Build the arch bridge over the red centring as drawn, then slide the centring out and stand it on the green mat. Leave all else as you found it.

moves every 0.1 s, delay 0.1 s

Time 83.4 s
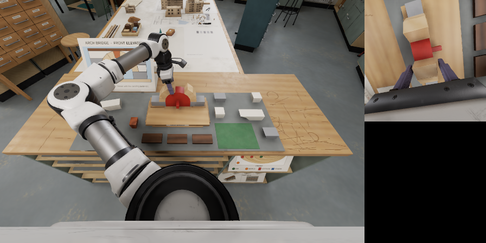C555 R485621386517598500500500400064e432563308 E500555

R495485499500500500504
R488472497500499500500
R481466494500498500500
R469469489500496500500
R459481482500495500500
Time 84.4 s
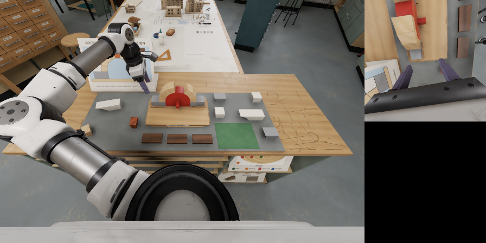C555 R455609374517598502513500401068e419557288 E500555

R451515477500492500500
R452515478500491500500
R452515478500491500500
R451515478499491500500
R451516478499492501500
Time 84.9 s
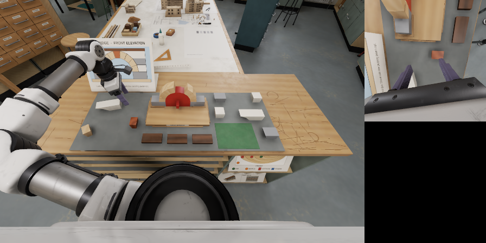C555 R430617362517598505528500404068e412561271 E500555

R452516478500492501500
R452516478500491500500
R452517478500491500500
R452518479500492500500
R452518479500493501500
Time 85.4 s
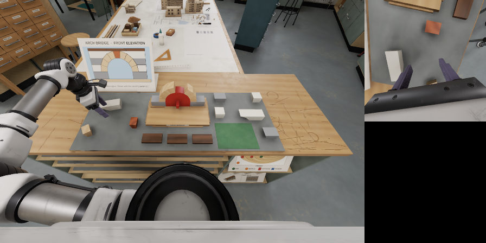C555 R405625351516598507542500409068e409566259 E500555

R453518479500493501500
R453519479500493501500
R456521480500494500500
R465521484500496500500
R475518489500497500500
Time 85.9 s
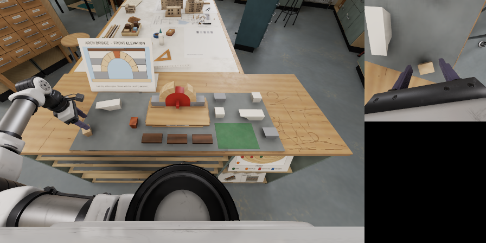C555 R382635340515598509552500415068e408571253 E500555

R486513494
R493508497
R498504499500500501500
hold
hold
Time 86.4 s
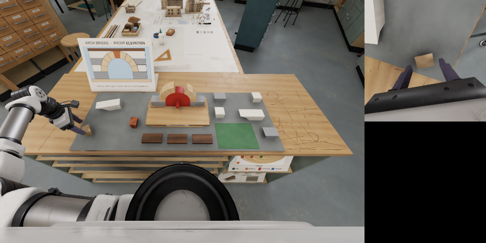C555 R377640338515599509554500416068e408575252 E500555

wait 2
R500507501
R501515502
R502523503
R502525503
R502520501
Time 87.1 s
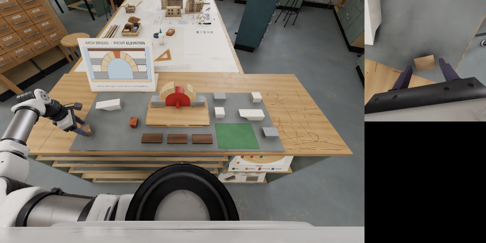C555 R377645339514599509554500416068e408577253 E500555

R501511500
hold
hold
R500500500500501500472
hold
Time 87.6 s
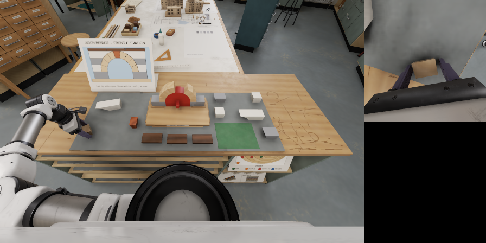C555 R377651339514599509554500416068e408580254 E500555

hold
hold
hold
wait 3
R502493501
R506484503
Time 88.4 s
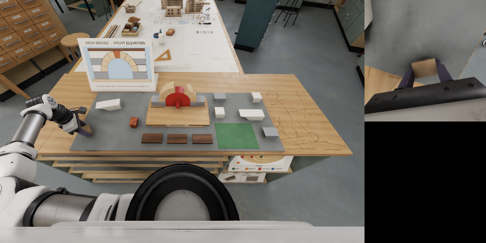C555 R377651339514599509553500415049e408580254 E500555

R517473507500501501500
R528468510499502501500
R538466514498504502500
R543468517498505502500
R546471519498506502500
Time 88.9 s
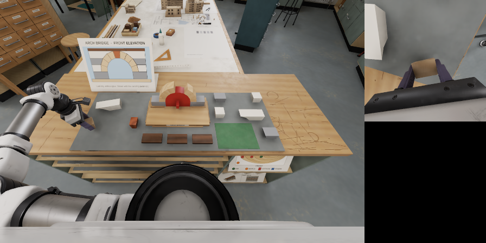C555 R388638343513599508550500414049e408572253 E500555

R547474518498506502500
R549476519498507503500
R549476519498507504500
R549477519499507504500
R549478519499508504500
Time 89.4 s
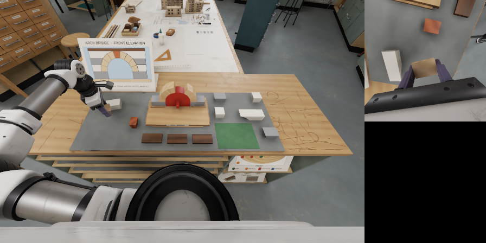C555 R412624353507600503540500408049e409562261 E500555

R549479519498508504500
R549479520498508504500
R550481520499508504500
R550482520499508504500
R551482520499508505500
